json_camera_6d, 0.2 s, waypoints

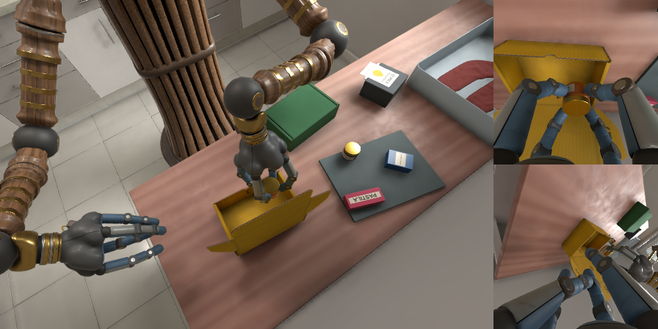R -240 178 629, 75 7 65, 58 -55 -60, 0, tips 0 28 160, 32 5 190, -1 35 190, -32 4 189. L 64 59 708, 25 68 69, 28 -73 62, 47, tips 0 34 178, 33 0 177, 0 -33 177, -34 1 178. Base. Camera 1575, -8 -46 -89
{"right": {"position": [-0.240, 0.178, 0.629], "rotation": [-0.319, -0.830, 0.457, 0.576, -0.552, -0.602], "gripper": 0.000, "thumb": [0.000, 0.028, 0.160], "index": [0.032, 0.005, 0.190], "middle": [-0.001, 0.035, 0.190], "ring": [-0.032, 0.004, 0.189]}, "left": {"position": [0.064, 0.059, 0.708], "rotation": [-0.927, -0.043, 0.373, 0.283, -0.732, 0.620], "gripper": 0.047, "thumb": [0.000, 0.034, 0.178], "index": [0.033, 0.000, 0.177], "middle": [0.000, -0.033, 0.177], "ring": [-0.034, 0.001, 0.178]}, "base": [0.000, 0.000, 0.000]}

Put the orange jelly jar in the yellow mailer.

{"right": {"position": [-0.240, 0.178, 0.629], "rotation": [-0.319, -0.831, 0.457, 0.576, -0.552, -0.602], "gripper": 0.000, "thumb": [0.000, 0.028, 0.159], "index": [0.032, 0.005, 0.190], "middle": [-0.001, 0.034, 0.190], "ring": [-0.033, 0.004, 0.189]}, "left": {"position": [0.027, 0.090, 0.695], "rotation": [-0.922, -0.064, 0.382, 0.307, -0.721, 0.621], "gripper": 0.032, "thumb": [0.000, 0.029, 0.176], "index": [0.031, 0.000, 0.176], "middle": [-0.002, -0.028, 0.176], "ring": [-0.027, 0.002, 0.175]}, "base": [0.000, 0.000, 0.000]}
